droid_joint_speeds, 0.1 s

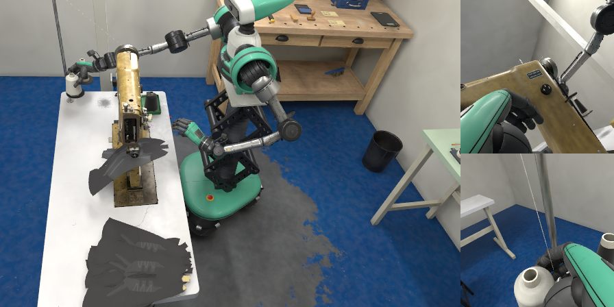R joints 68 -2 -45 27 -5 -42 117, 797 -104 187, 62 39 -67, 53 -85 -1, 56, tips 16 10 125, 21 80 125, 3 82 125, -12 82 121, -27 89 109. L joints -43 28 17 118 -29 49 59, 327 226 167, 66 -59 -46, -34 30 -89, 35, tips 15 -22 124, 21 -72 125, 4 -72 125, -12 -73 122, -28 -75 109. Torso joints 306. Base. Camera 574 1515 1367, -27 -66 -71, -96 21 16

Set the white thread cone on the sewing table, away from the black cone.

[0.00, 0.00, 0.00, 0.00, 0.00, 0.00, 0.00, 0.38, 0.001, -0.012, 0.000, 0.000, 0.000, 0.000, 0.000, 0.000, 0.000, 0.000, 0.017, 0.000, 0.000, 0.010, 0.000, 0.00, 0.00, 0.00, 0.00, 0.00, 0.00, 0.00, 0.63, 0.000, 0.000, 0.000, 0.000, 0.000, 0.000, 0.000, 0.000, 0.000, 0.000, 0.000, 0.000, 0.000, 0.000, 0.000, 0.000, 0.000, 0.000, 0.00]
